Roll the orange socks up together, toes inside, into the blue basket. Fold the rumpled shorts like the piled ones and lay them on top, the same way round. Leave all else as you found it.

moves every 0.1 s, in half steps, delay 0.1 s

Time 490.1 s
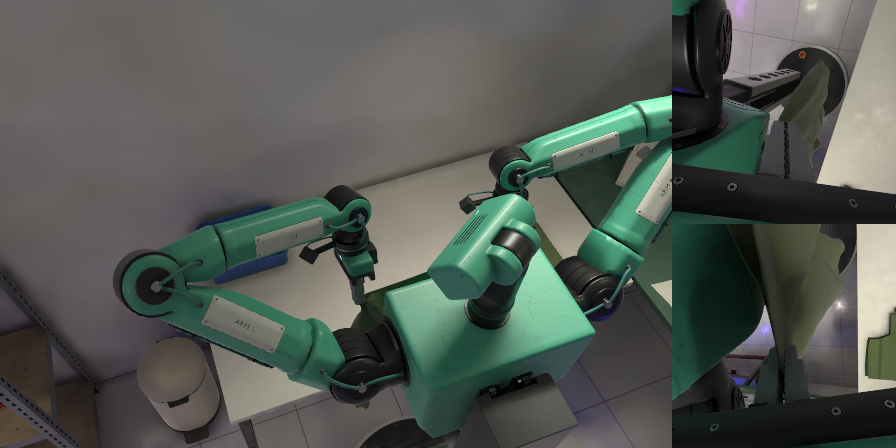C553 R589772431513593465468537587003e671700466 L508769403512593465468537587002e424703373

hold
hold
hold
hold
hold
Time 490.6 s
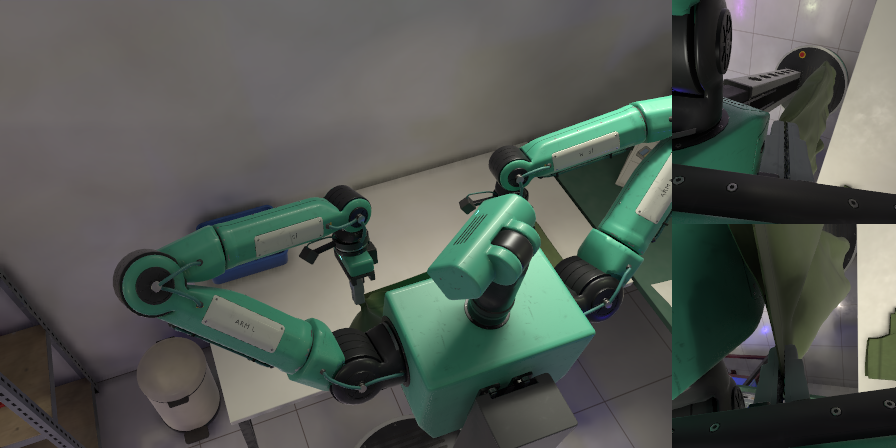C553 R589772431513593465468537587003e671700466 L508769403512593465468537587002e424703373

hold
hold
hold
hold
hold
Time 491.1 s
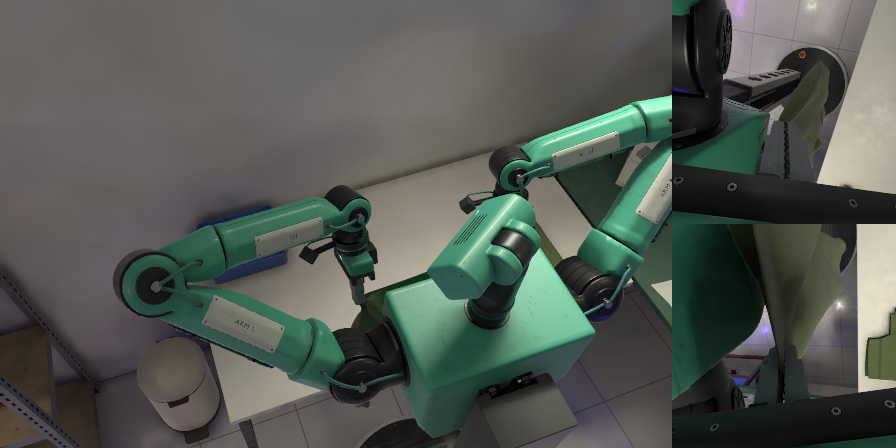C553 R589772431513593465468537587003e671700466 L508769403512593465468537587002e424703373

hold
hold
hold
hold
hold
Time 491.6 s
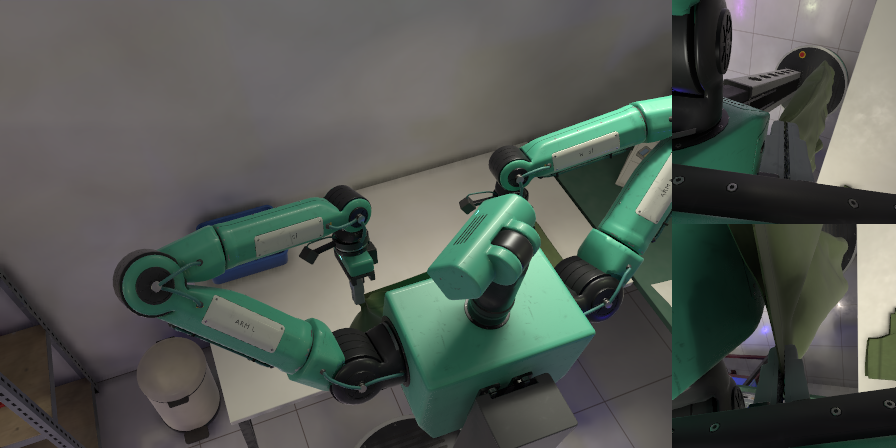C553 R589772431513593465468537587003e671700466 L508769403512593465468537587002e424703373

hold
hold
hold
hold
R503502497 L500502497
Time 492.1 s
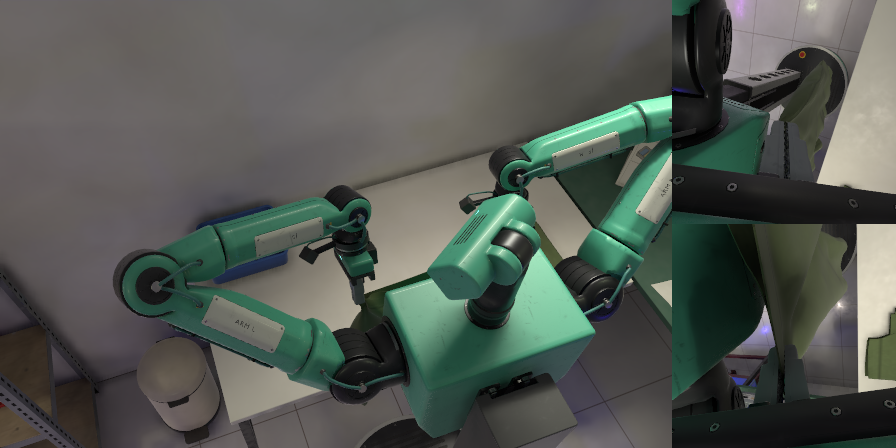C553 R589772431513593465468537587003e671700466 L508769403512593465468537587002e424703373

R503510497e502512499 L500508497e503508500
R502518499e502522499 L499518496e503518497
R503526497e502532499 L499526496e502530499
R503532497e501538502 L500534497498500501500e500536503
R503540497e500544503 L500542497e501540504
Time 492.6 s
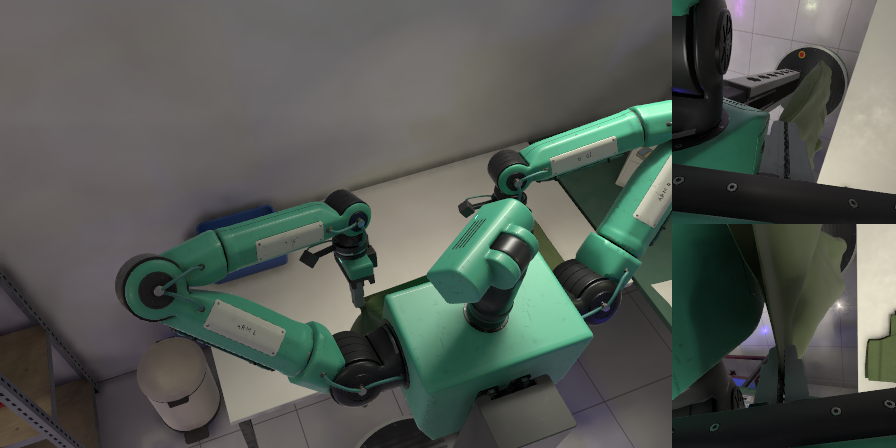C553 R589777431513593465468537587003e671705465 L508773403512593465468537587002e424709373

R502548499e498548507 L500548497e500544506
R502552499e498550507 L500552497e500546506
R503550497e500550506 L500550497e500546506
R502542496e503548503 L499544496e500544503
R502540496e501546502 L499540496e500542500
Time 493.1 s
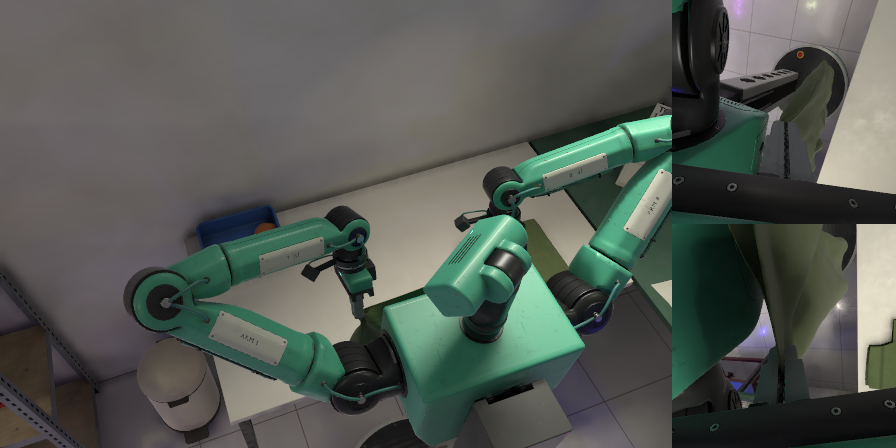C553 R589790431513593465468537587003e670717466 L508787403512593465467537587002e424721374

R502540496e501546502 L499540496e501542502
R503542497e501546502 L500542497e500542503
R502542499e503546503 L500544497e501544504
R502540499e501548502 L500542497e501544502
R503542497e501548502 L499542496e500544500
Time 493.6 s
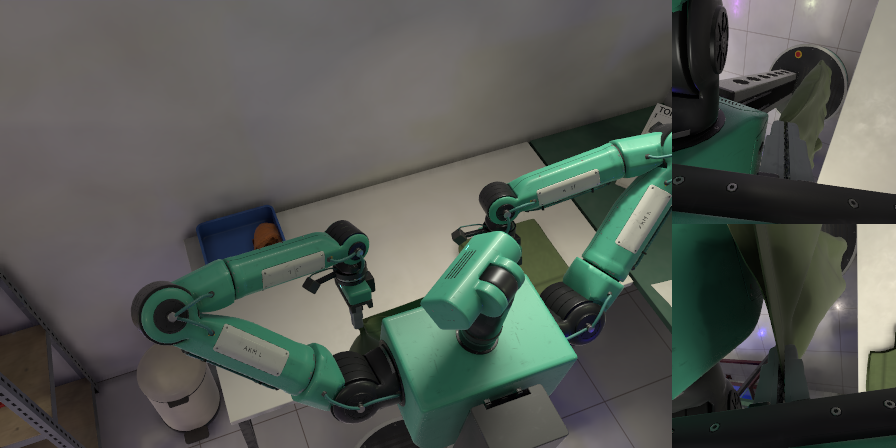C553 R589801431513593465468537587003e670729466 L508798403512593465467537587002e424732374

R503544497e503548503 L499544496e500544503
R502542496e503546503 L499542496e500544503
R500538497e501546502 L500540497e501542502
R502540499e501546502 L500540497e501542502
R503544497e503548503 L499544496e500544503
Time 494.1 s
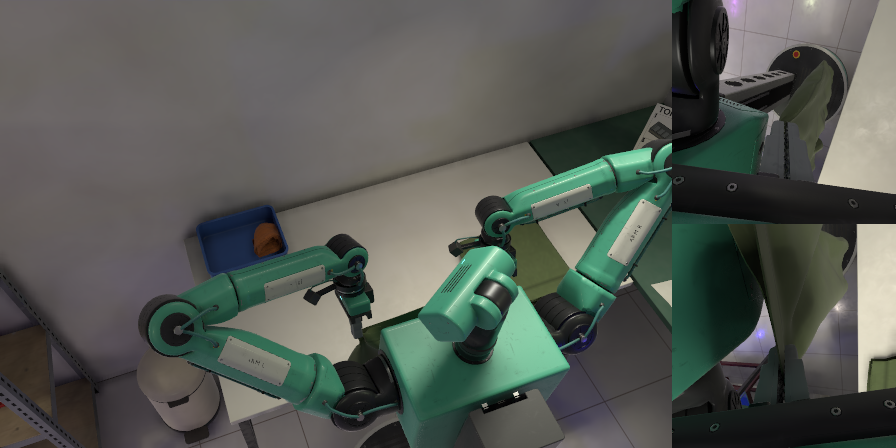C553 R588813431513593465468537587003e670740466 L508809403512593465467537587002e424744374

R503542497e503546503 L499542496e500544503
R503540497e501546502 L500542497e500542503
R502538499e503546500 L500538497e501542502
R503542497e501548502 L500542497e501544502
R502542496e501548502 L499544496e501544502
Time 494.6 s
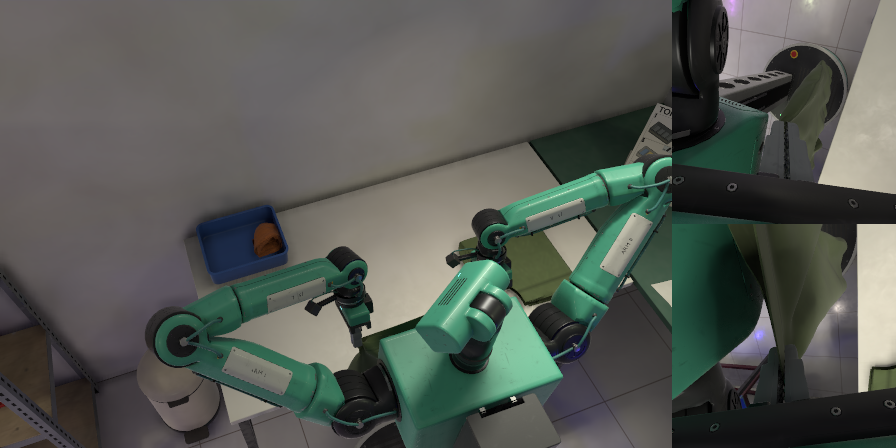C553 R589824431513593465468537587003e670752466 L508821403512593465467537587002e424755374

R502542496e501548504 L499544496e500544503
R502540499e501546502 L499540496e501542502
R502542499e501546502 L500542497e500542503
R502542499e501548502 L500544497e500544503
R503542497e501548502 L500544497e500544503
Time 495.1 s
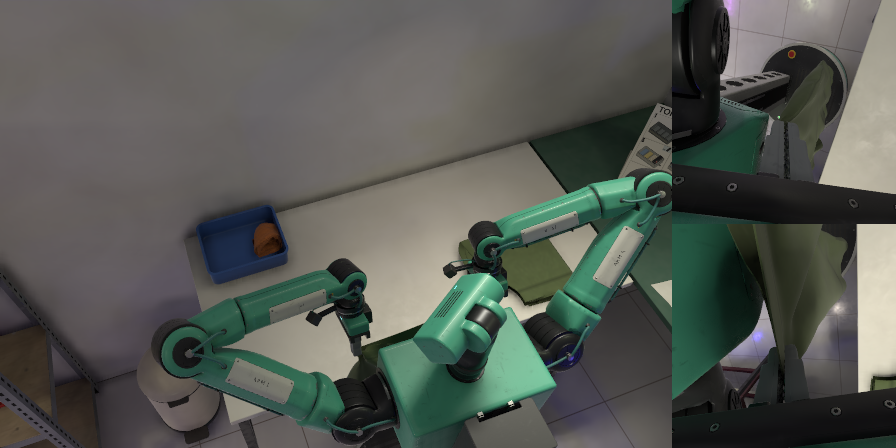C553 R589836431513593465468537587003e670763466 L508833403512593465467537587002e424767374

R503540497e501548502 L500540497e500544500
R503536497e503546500 L499536496e502542499
R500528497e505544496 L499530496e502540496
R500520497e503532497 L499522498e502530499
R503512497e501520502 L499512498e501516502
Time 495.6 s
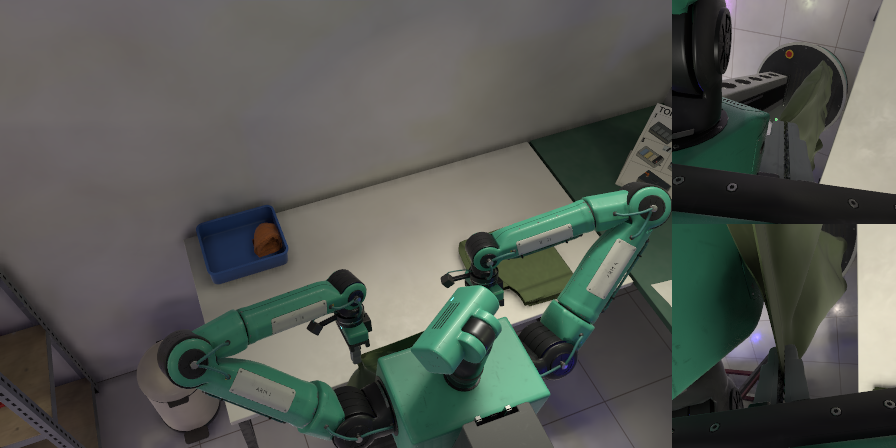C553 R589846431513593465468537587003e670774465 L508843403512593465467537587002e424778373

hold
hold
R502500499
hold
hold
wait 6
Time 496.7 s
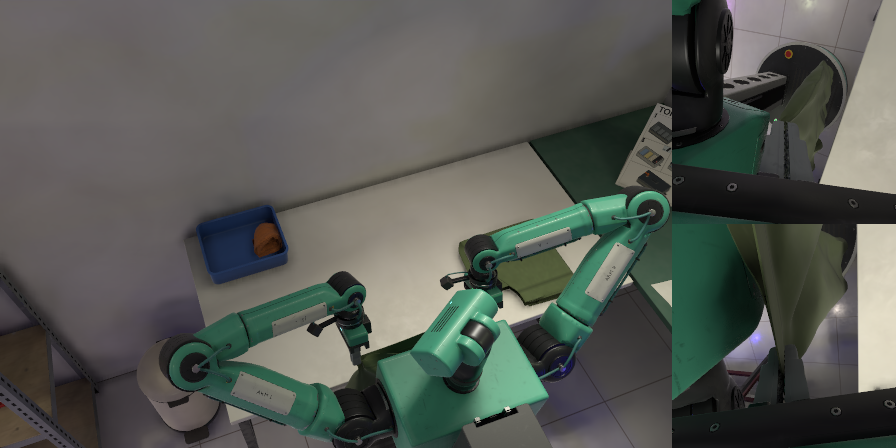C553 R589847431513593465468537587003e670774465 L508843403512593465467537587002e424778373

hold
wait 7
R500508506 L498508504
R496518514 L496520511
R491530523 L493532522
R487536532 L489538530500502500500
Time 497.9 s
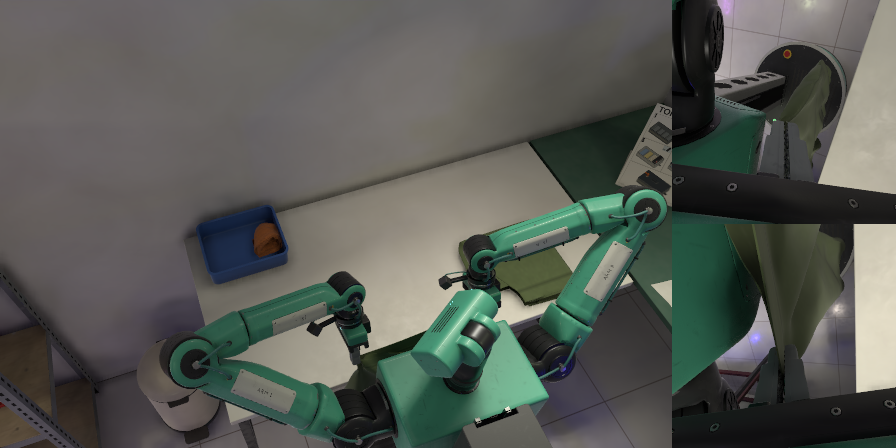C553 R588850434513593465468537587003e669776468 L507847406512593465467537587002e423779376

R486540533e479514528 L487542534e496512532
R486540536e478514527 L487542534e499512533
R486540536e479516528 L487540534e499512533
R487540537e478518529 L486540536e499514535
R485540539e478518529 L485540539e499514535
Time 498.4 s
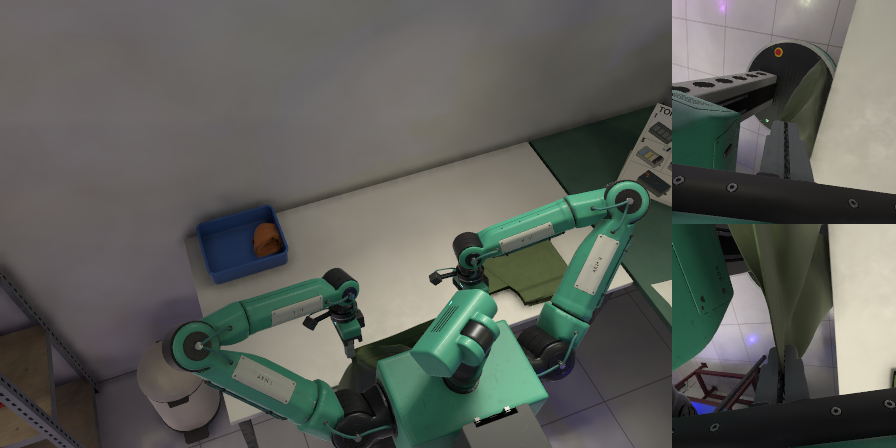C553 R584861444513593465468537587003e663779475 L503858415512593465468537587002e423783385

R484538540e478518527 L485538539e500514534
R485538539501500502500e479518525 L485538539503502500500e500514531
R485538539 L487538540e499514533
R484536540503500503500 L487536540503500500500e502514533
R484534543 L484534543504500502500e503514531
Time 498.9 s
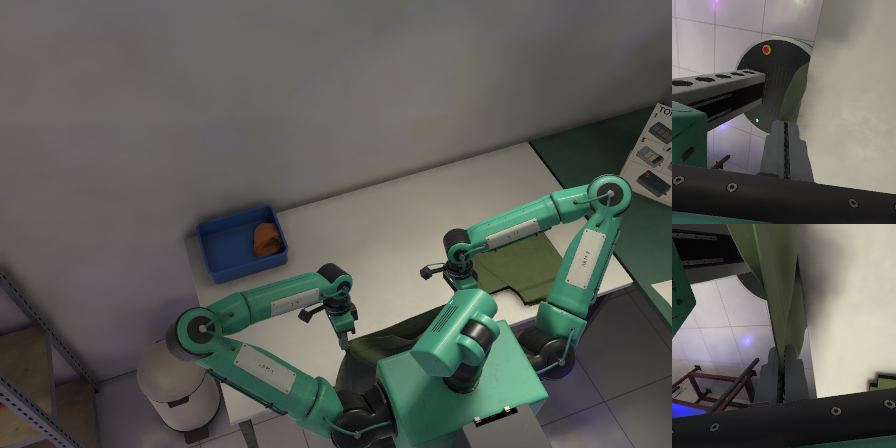C553 R580872454512593466468536588003e658784482 L500869426512593466468536588002e423786393

R485532544504500502500 L482532544e502512530
R484528545 L484528545e505512530
R482524550504500502500 L482524547504500502500e502516527
R482520550504500502500 L482520550505500503500e496526527
R482518550505500503500 L483518551507500502500e492534528
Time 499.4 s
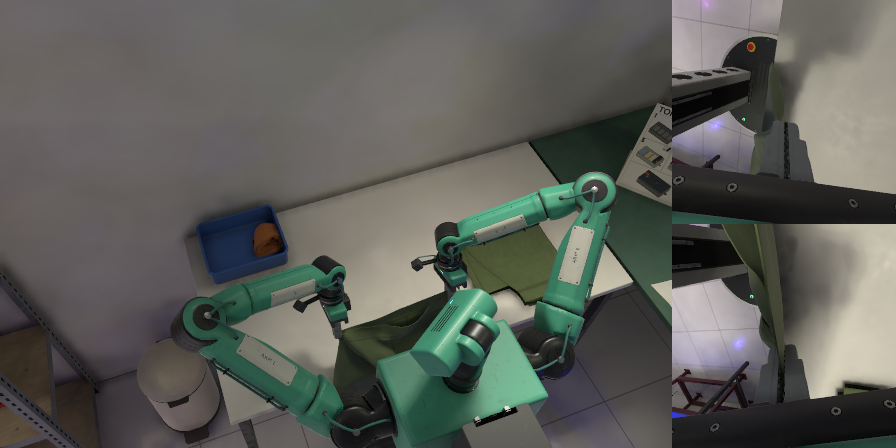C553 R575879467511594468468533589003e653788486 L495876439511594469468533589002e423791400

R480516551505500503500 L482518550e495530528
R482514552507500502500 L480514551504500502500
R482514552 L480514551505500503500
R482514552504500502500e487528519 L482512552507500502500
R480512554505500503500e493540522 L482512552507500502500
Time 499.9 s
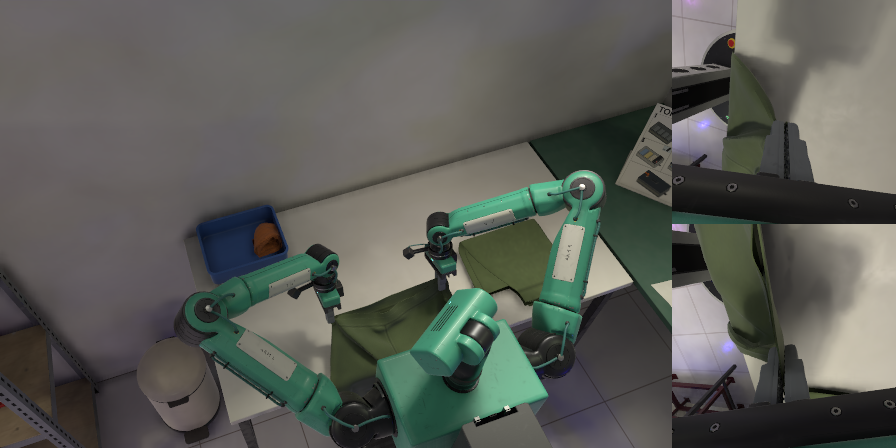C553 R570884481510596472467529590003e648792490 L490881452510596473467529590002e423796406

R480512554505500503500e491534521 L482512552505500503500
R482510552507500502500 L482512552505500503500
R480510554507500502500 L482510552
R480510554507500502500 L480510551504500502500
R480510554505500503500 L480510551507500502500e514506525
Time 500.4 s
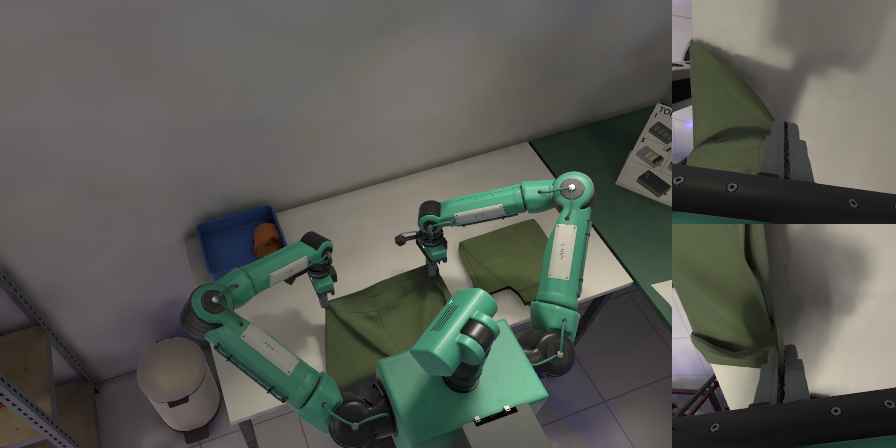C553 R565887495509597477467525591003e645797494 L485884466508597476467525591002e425798412

R480508554505500503500 L482508552507500502500
R480508554505500503500 L482508552507502502500
R480508554507500502500e472510510 L480508554505500503500
R480508554e471508509 L480508554505500503500
R480508554507500502500 L482508552505500503500
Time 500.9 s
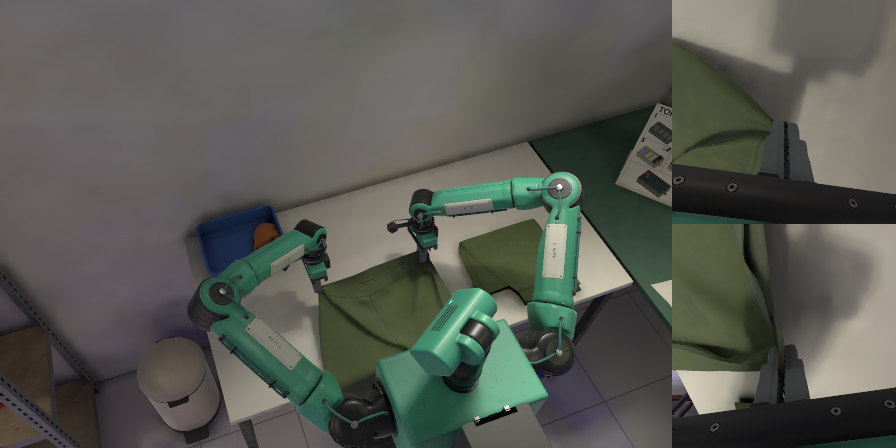C553 R559890510507598481467520592003e639800497 L479887481506598481466520592002e428800418

R480508554 L482508552507500502500
R480506554505500503500 L482506552507500502500
R482508552505500503500 L482508552e517512530
R482510552507500502500 L482508552505500503500e519512531
R480508554507498502500 L482510552507500502500e519516531
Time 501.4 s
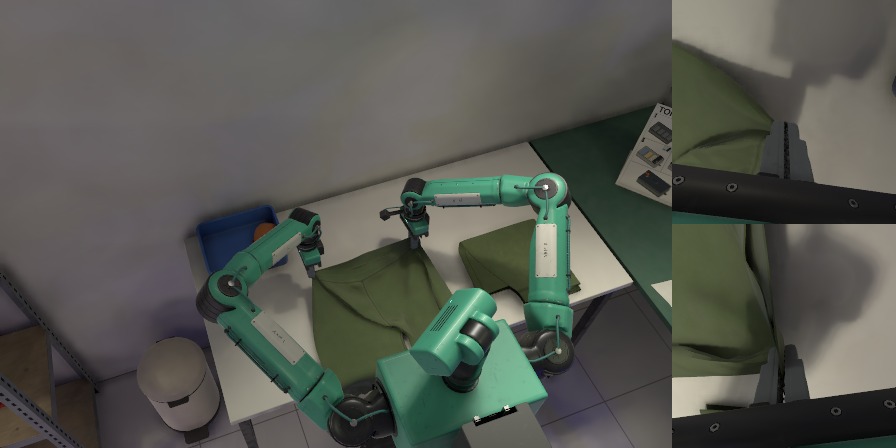C553 R554893524505599485466516593003e632805500 L474890495505599485466516593002e431804425

R479510552507500502500 L482510552507500502500e517518530
R479510552507500502500 L480512551507500502500e519520531
R480510554508500504500 L482512552505500503500
R482512552 L482512552505500503500
R482512552505500503500 L482510552507500502500
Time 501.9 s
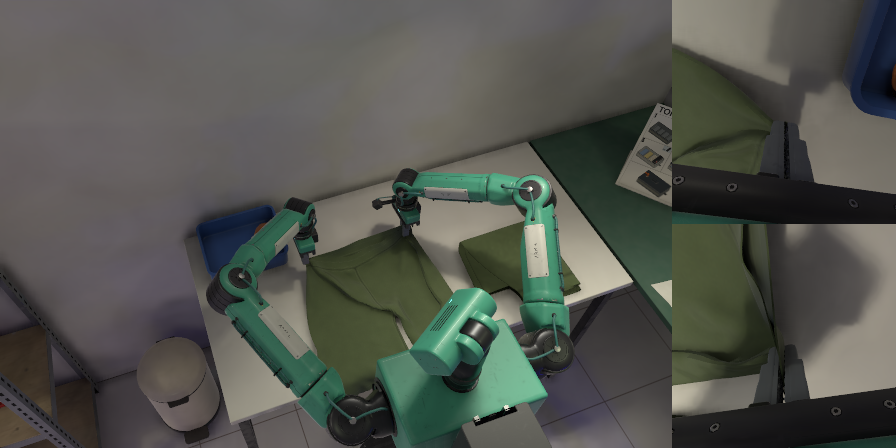C553 R549896539504599490466511593003e624810502 L469893509503599489466511593002e436808432

R480512551507500502500 L480512551508500504500
R480510551508500504500 L482512550507500502500
R484510540e464520504 L485510541507500502500
R489508530504500502500 L491506529
R495502515 L496502514
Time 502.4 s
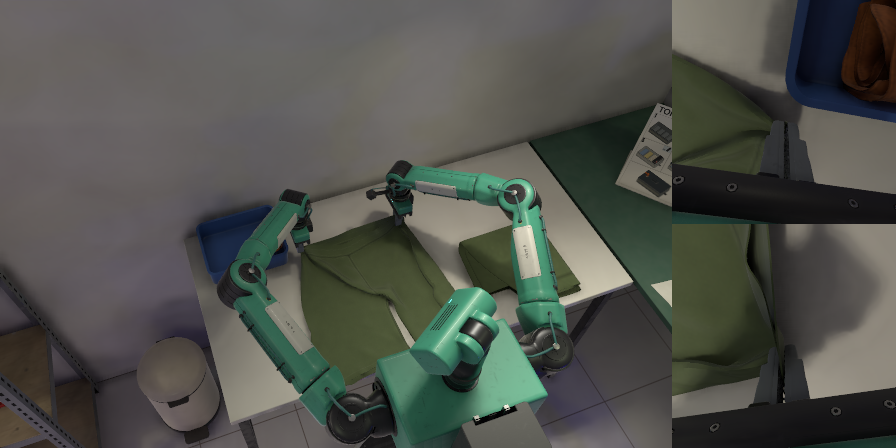C553 R544900550502600494466507594003e616815503 L465896521502600494466506594002e440813438

L500498503
hold
hold
hold
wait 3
R503502500501500502500 L501504504
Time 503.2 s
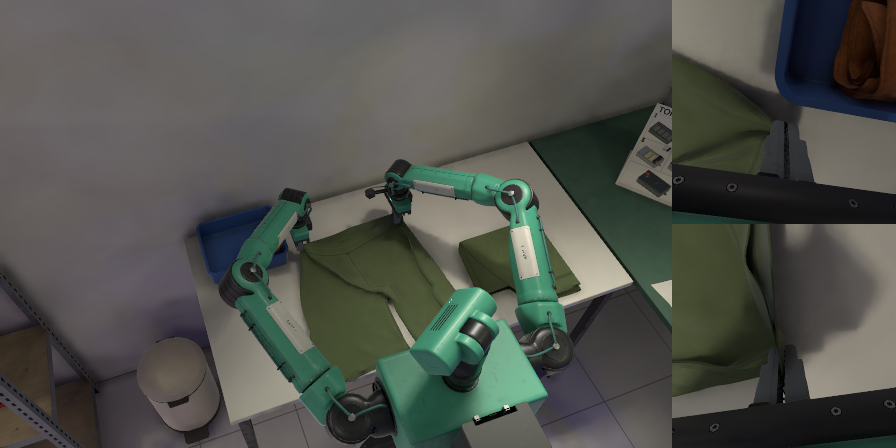C553 R544900551502600494466506594003e616815503 L464897522502600494466506594002e440814438

R504506505 L501510510501500502500
R506512508504500502500 L503518516504500502500
R506514510 L503522519
R508516509504500502500 L501524520504500502500
R509516511504500502500 L502526521504500502500
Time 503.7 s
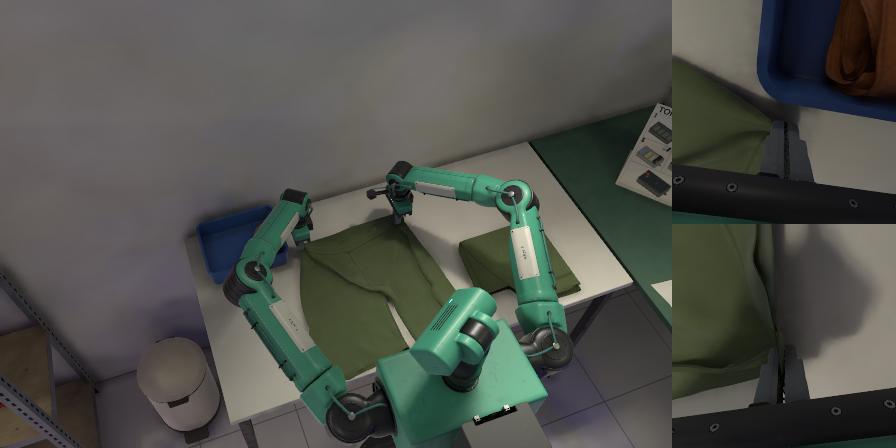C553 R545903553501600497465503594003e617817504 L465902526501600496466504594002e443817442

R509518511504500502500 L501526523506500500500
R508516512504500502500 L502524521506500500500
R506512510504500502500 L501520517504500502500
R505508506504500502500 L502514512
R504504502 L500506506
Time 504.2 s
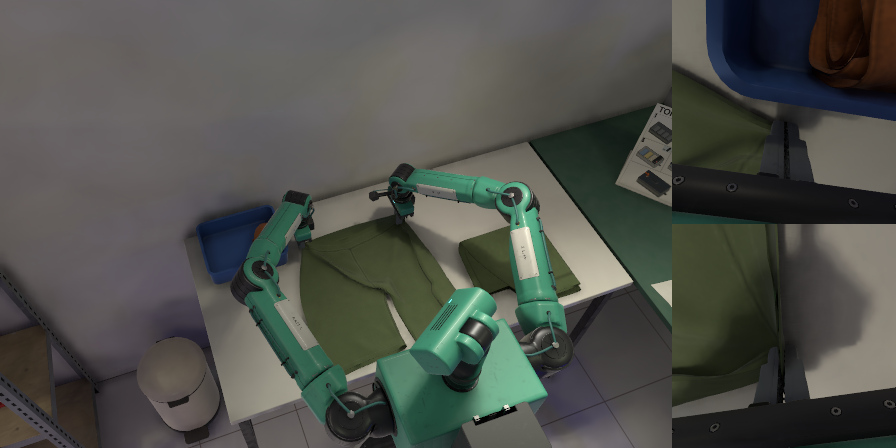C553 R547907556499600500465500594003e618819504 L465908531500600500466501594002e446822445

hold
hold
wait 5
L500496497
hold
hold
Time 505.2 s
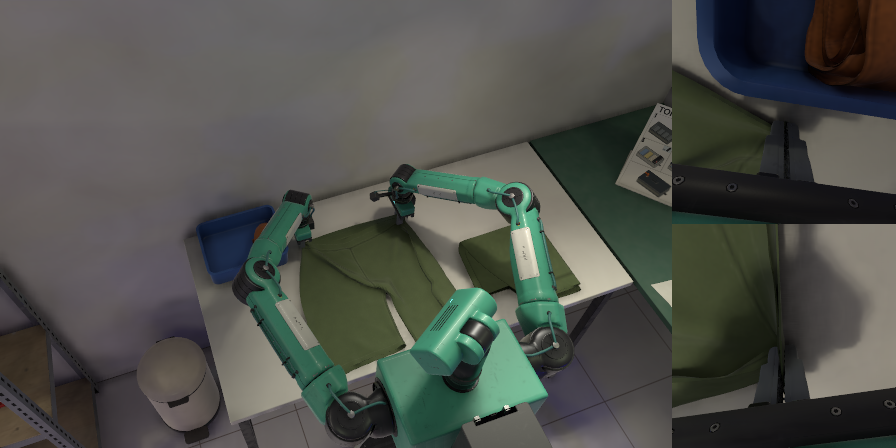C553 R547908556499600500465500594003e618819504 L465907532500600500466500594002e446822445

R502498499
L500496497
hold
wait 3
L502500499500500500536
hold
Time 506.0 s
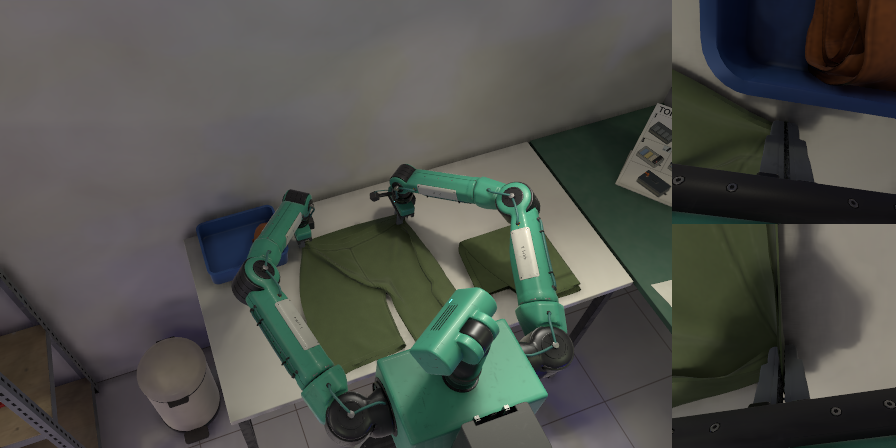C553 R547908556499600500465500594003e618819504 L465907532500600500466500594002e446822445

hold
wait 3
L500498497
hold
L500490500
L500476503501500502500
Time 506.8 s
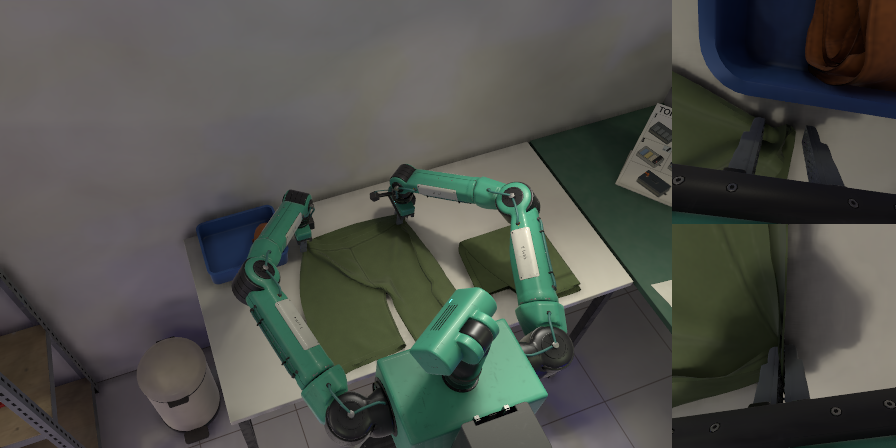C553 R547908557499600500465500594003e618819504 L465907532500600499466501594038e446822445

L500452503
R502498499 L503430500500504500500
L507424486499512498500
L513440466497522497500
L518454440495530497500
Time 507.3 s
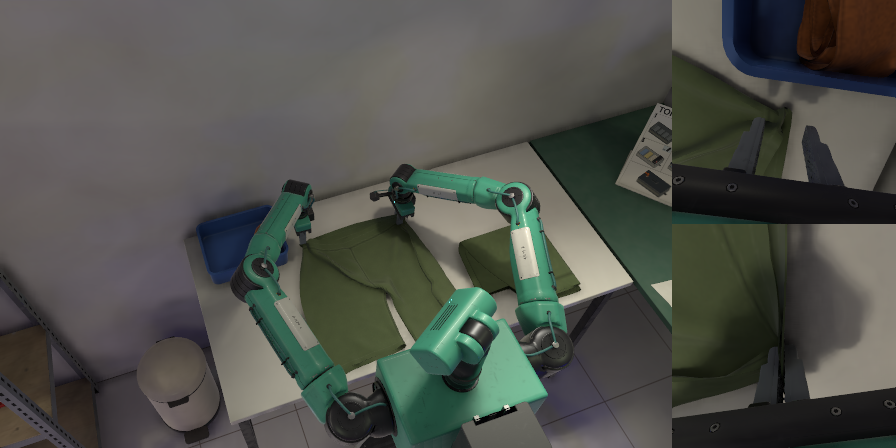C553 R547908557499600500465500594003e618819504 L466893531500600500471500596038e444814442

L523464422495532497500
L527472414495532497500e465468456
L526480413495532497500
L524488417495532497500
L523494422495532494500
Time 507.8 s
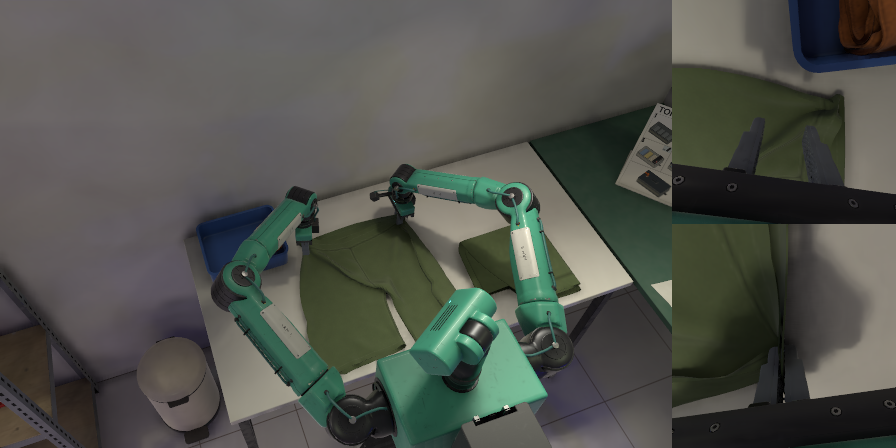C553 R547908557499600500465500594003e618819504 L472886511502600495500505600038e434807430

L522500427494532492500
L520500431494532492500
L518500432494530492500e478502474
L520498434495530491500e479504476
L520500434495532491500e479506476
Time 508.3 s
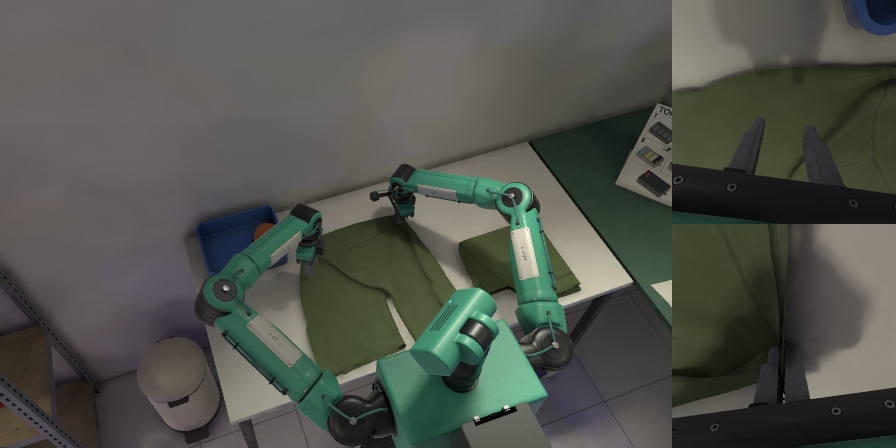C553 R547908557499600500465500594003e618819504 L477886493506599490528508596038e427807421

L520502434494532492500e481508477
L518502435494532492500e482508479
L517500433495532491500e482508476
L518502432495532491500
L518502432494530492500
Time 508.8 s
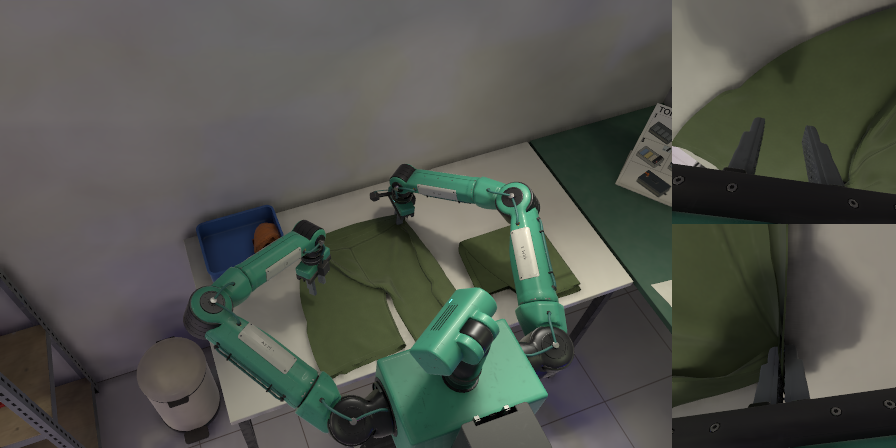C553 R547908557500600500465500594003e618820504 L481886476510598483556509583038e421808413

L520502431494530492500
L520504431494532492500
L520504428495532491500e486510480
L522504427495532491500e490504482
L522508424495530491500
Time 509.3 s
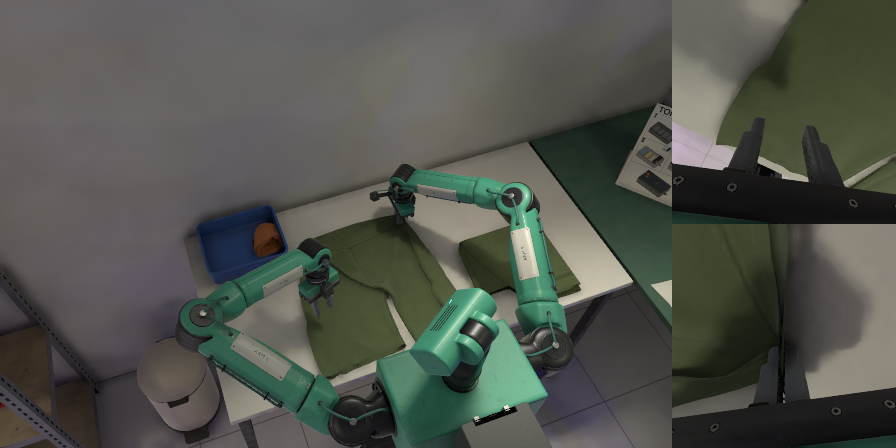C553 R547908557500600500465500594003e618819504 L486888458511596476577507563038e417810407

L524516417495530491500
L525526416497528490500
L525536416497526490500e490526488
L522538427496522493500e492522494
L517532443498516494500e496518498
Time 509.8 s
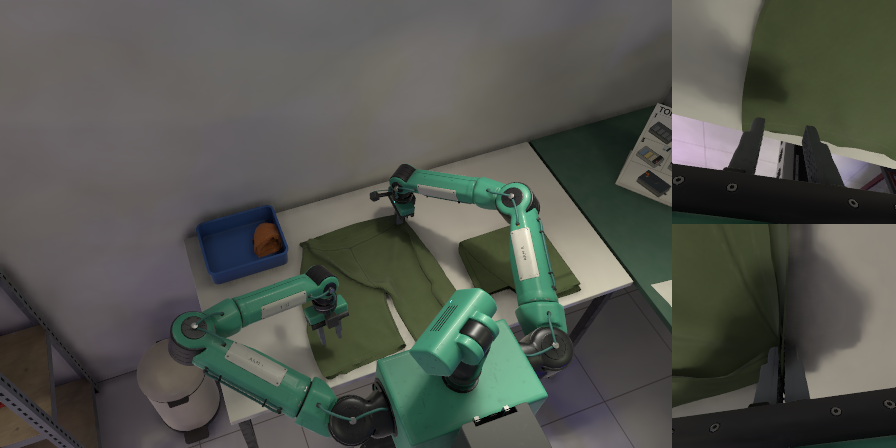C553 R547908556500600500465500594003e618820504 L492893439512595471590502543038e414815402

L511520464499510496500e496516498
L507508484
L503500495499502498500
hold
hold
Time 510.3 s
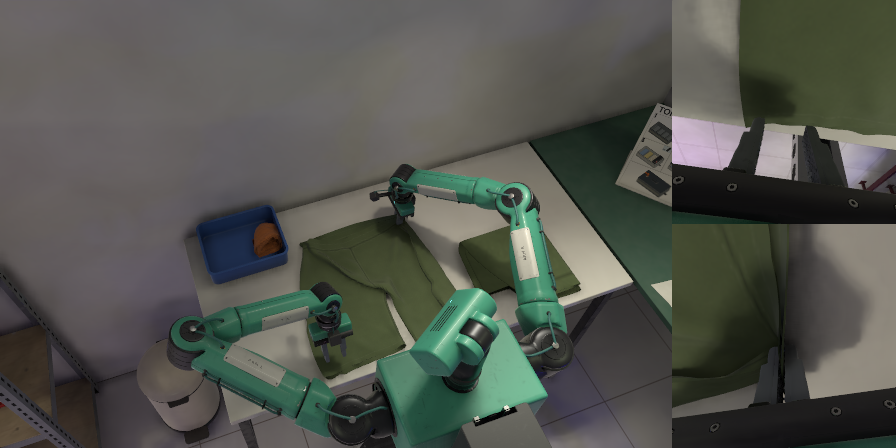C553 R547908557500600500465500594003e618820504 L494898430512594468594499535038e413818402

L500506506
L498518510
L496530517
L496536520
L496532520
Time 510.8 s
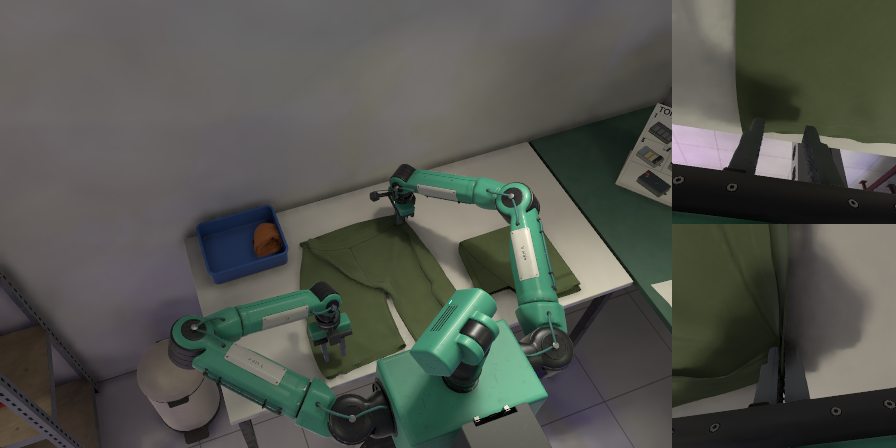C553 R547908557500600500465500594003e618820504 L494903433512594468594499535038e413821404

L498522513
L498510507501500502500
hold
hold
hold
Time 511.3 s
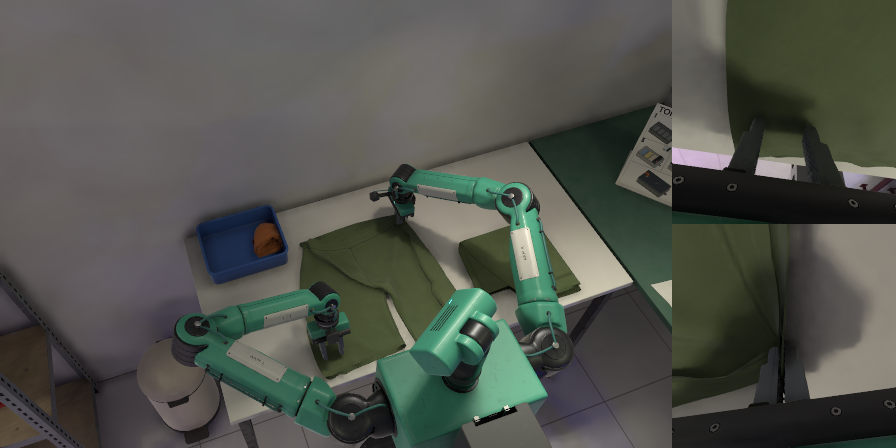C553 R547908557500600500465500594003e618820504 L493907436512594468594500535038e414822406

hold
hold
L506498500
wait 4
L502500499
L502502499
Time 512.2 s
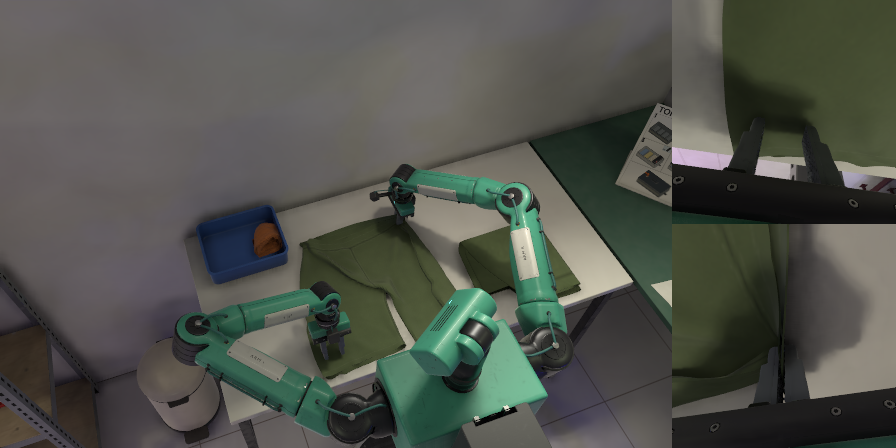C553 R547908557500600500465500594003e618820504 L493907436512594468594500535038e414823407

hold
L500502497
hold
L502502496
L499502496
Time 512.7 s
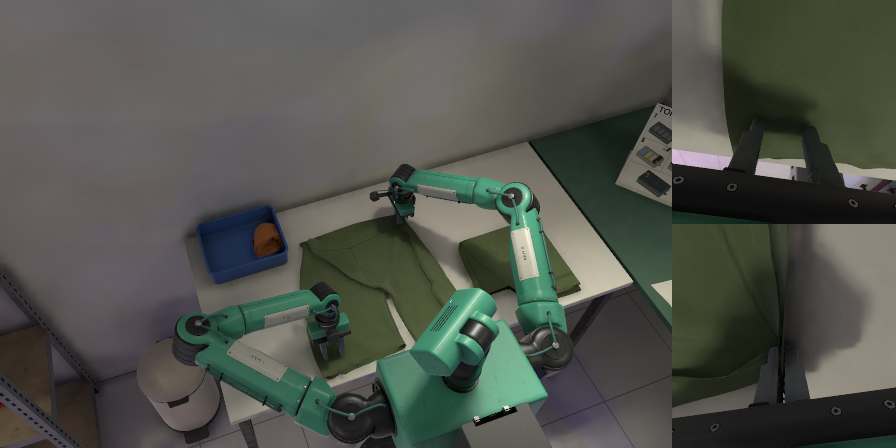C553 R547908557500600500465500594003e618820504 L493908436512594468594500535038e414823407

L495502494
L489500491
L487500488
L485502489
L485502489
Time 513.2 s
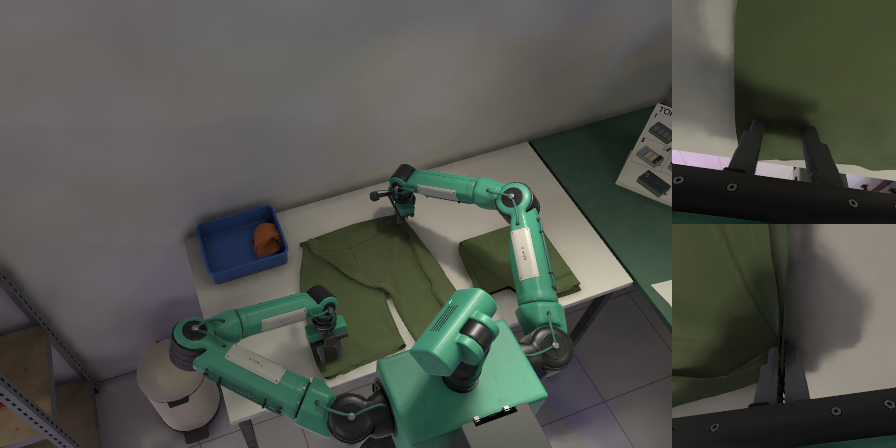C553 R547908557500600500465500594003e618820504 L490909433512594468594500534038e412824403

L485502489
L486502486
L484500487
L484500487
L488500489
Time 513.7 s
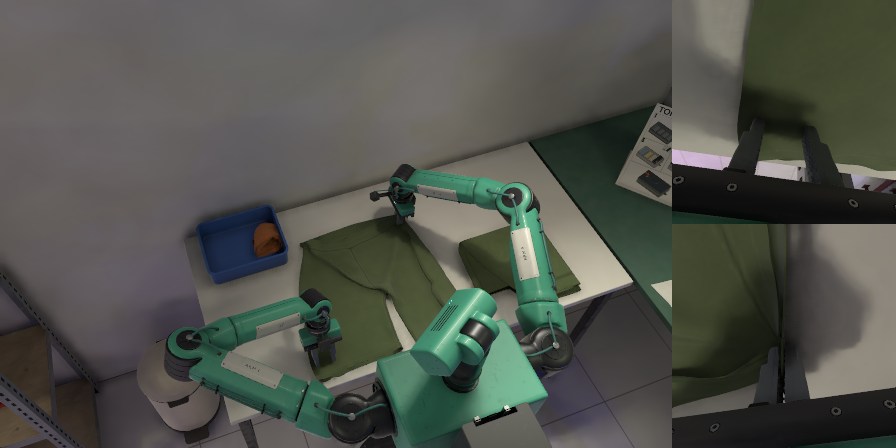C553 R547908557499600500465500594003e618820504 L486909431512594468594500535038e410825397

L491500492
L495500494
hold
hold
hold
L503482500
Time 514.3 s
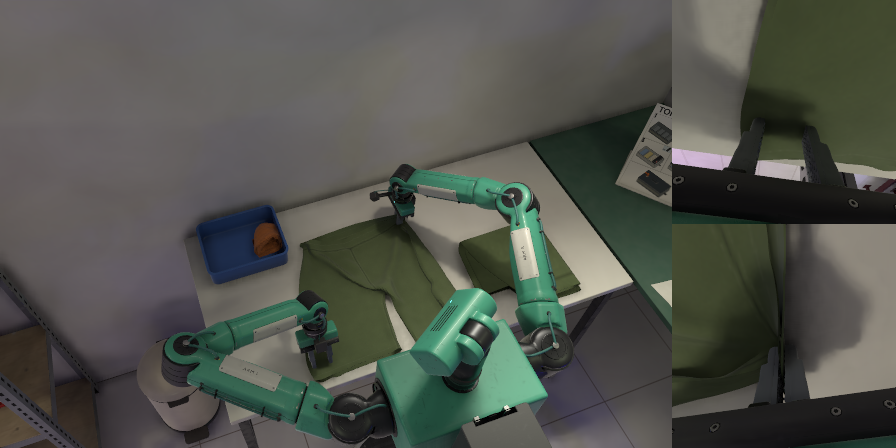C553 R547908557500600500465500594003e618820504 L485909430512594468594500535038e409825395

L505462503
L516444513503506500500
L531438524506512500500e516464531
L553448534510516499500e528464558
L570466543513520500500e539468580
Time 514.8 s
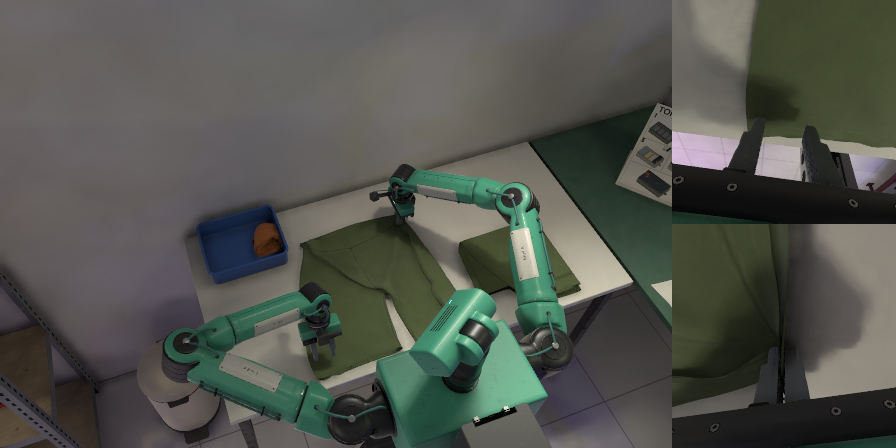C553 R547908556500600500465500594003e618820504 L489898434510595470596499529038e412818400

L579480546513520500500e549476592
L583486545512518498500e554482591
L584490544509514498500e561486590
L585492541509512498500e564486585
L585496541510512499500
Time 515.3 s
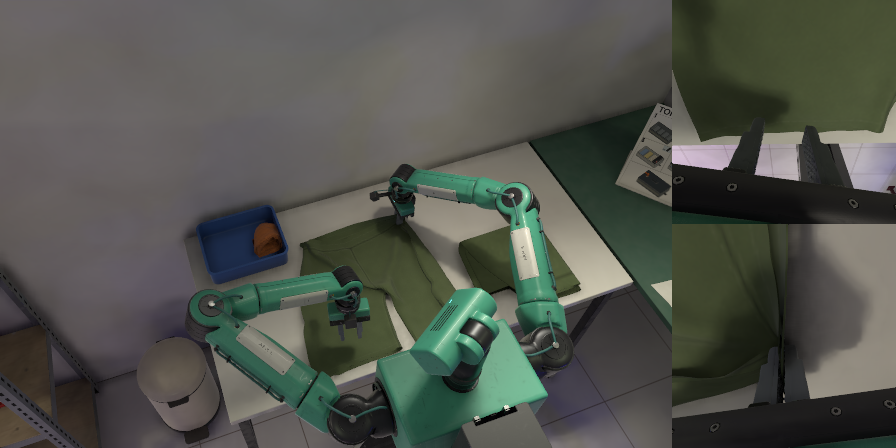C553 R547908557500600500465500594003e618820504 L510893446507597478599496514038e427812424

L583496539509512498500
L568498531507510499500
L548498522504506499500
L525498511
L510498502
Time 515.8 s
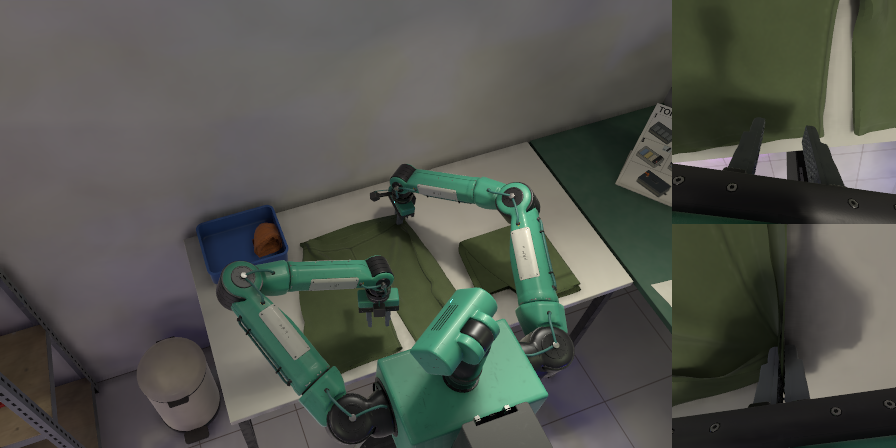C553 R547908557499600500465500594003e618819504 L527893454505598483600495505038e439812437

hold
hold
hold
hold
L499500498
L497500497
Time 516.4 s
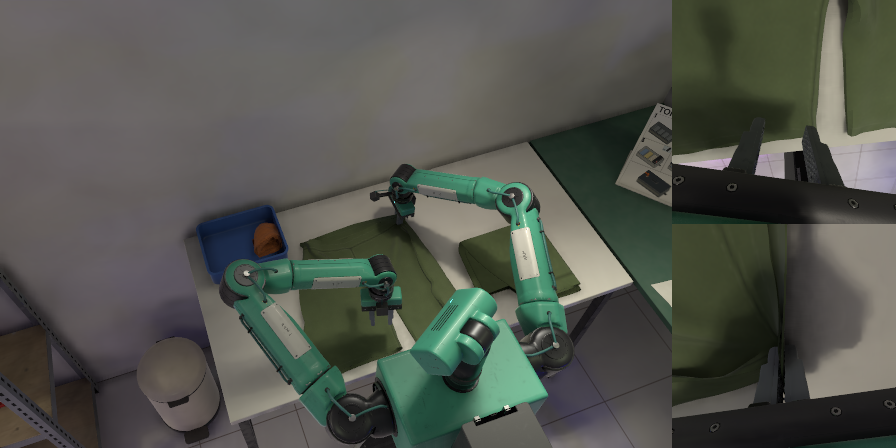C553 R547908557499600500465500594003e618819504 L527893455506598483600495505038e439812437

hold
hold
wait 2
R502498499 B500499502
R504498499500502500500 B499497503
B499495505
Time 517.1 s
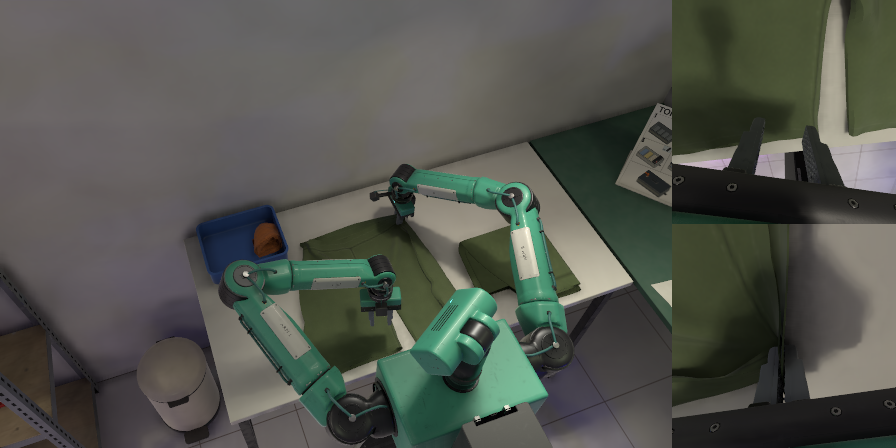C553 R547908557500600500465500594003e618819505 L527893454506598483600495506038e439812436

R507498499500504500500 B499494507
R509498498 B499493509
R510498499502504499500 B498492510
R510498499503504500500 B498491511
R512498498501506502500 B497489513
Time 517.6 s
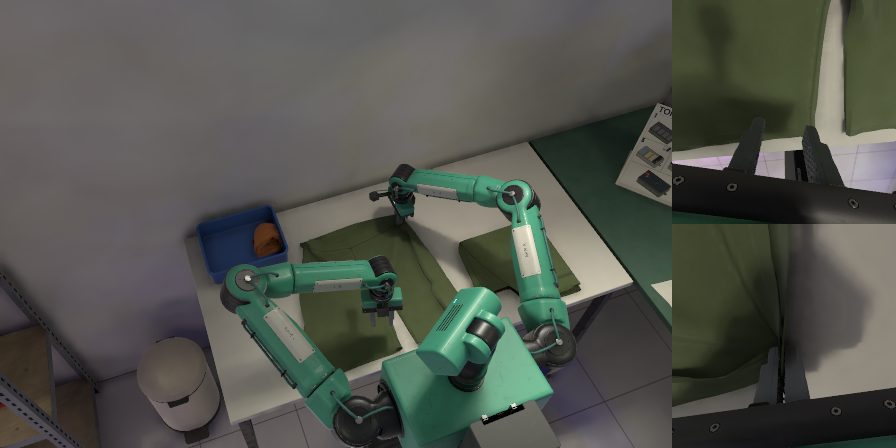C553 R547908557500600500465500594003e619819507 L528893453507598483599495509038e441812433

R513498500500506500500 B497488514
R514498501500506500500 B497487516
R516496500500506500500 B498486517
R516498500500506500500 B497485518
R516498500501506502500 B497484518
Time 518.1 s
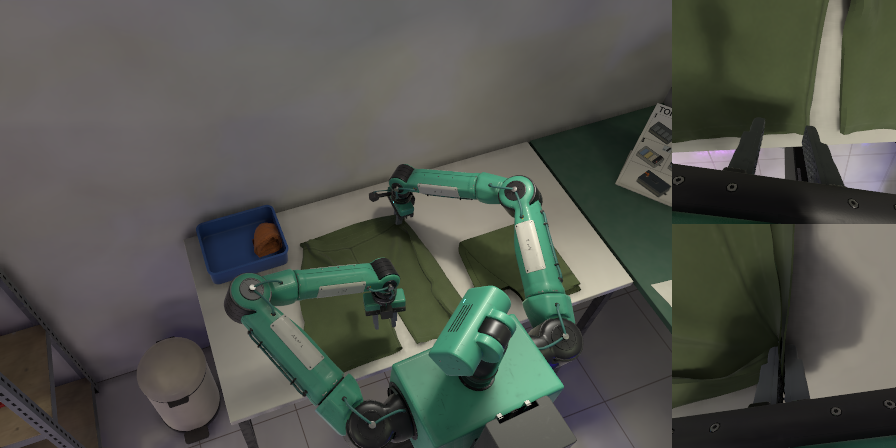C553 R546908557500600500465500594003e621818511 L530893452507598484599495515038e445812426

R516498500501508502500 B497484519
R518496500500508500500 B497484520
R518500500500508500500 B496483520
R517498499500508500500 B496483520
R518498500500508500500 B497483520
